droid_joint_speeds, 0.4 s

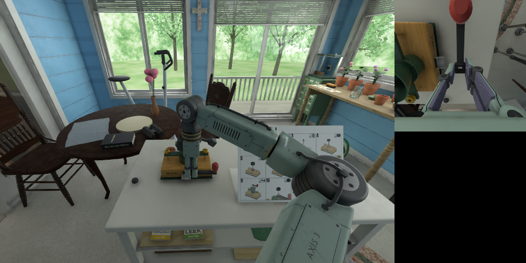R joints 45 102 -74 106 107 -101 -34, 674 84 135, -1 2 -100, -99 -15 1, 21. Torso joints 596. Base. Camera 246 11 551, 86 10 -50, 12 -99 0

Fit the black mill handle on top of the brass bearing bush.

[-0.52, 0.24, -0.06, -0.98, -0.02, -0.22, -0.42, 1.00, 0.001, 0.000, 0.000, 0.000]
